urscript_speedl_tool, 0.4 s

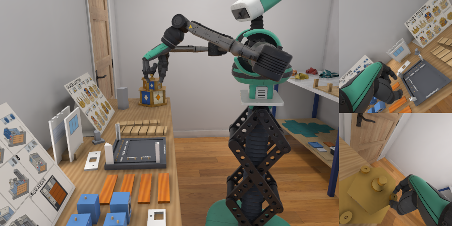R -68 321 1906, -1 100 1, -17 -1 98, 8, tips 15 31 124, 17 63 125, 6 45 63, -10 43 56, -22 42 51. L -59 180 1013, 1 100 0, 100 -1 -7, 19, tips 15 -23 124, 15 -70 125, 7 -44 74, -10 -40 66, -21 -39 59. Base. Camera 513, -1 30 96, 100 2 0

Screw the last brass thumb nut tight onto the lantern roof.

speedl(in_tool([0.000, 0.000, 0.000, 0.00, 0.00, 0.00]), a=5) # right
rq_move(226) # right
set_thumb([-0.024, -0.070, 0.023]) # right
set_index([-0.005, 0.065, 0.025]) # right
set_middle([0.000, 0.000, 0.000]) # right
set_ring([0.000, 0.000, 0.000]) # right
set_little([0.000, 0.000, 0.000]) # right
speedl(in_tool([0.000, 0.000, 0.000, 0.00, 0.00, 0.00]), a=5) # left
rq_move(205) # left
set_thumb([0.000, 0.000, 0.000]) # left
set_index([0.000, 0.000, 0.000]) # left
set_middle([0.000, 0.000, 0.000]) # left
set_ring([0.000, 0.000, 0.000]) # left
set_little([0.000, 0.000, 0.000]) # left
set_base([0.000, 0.000, 0.000])
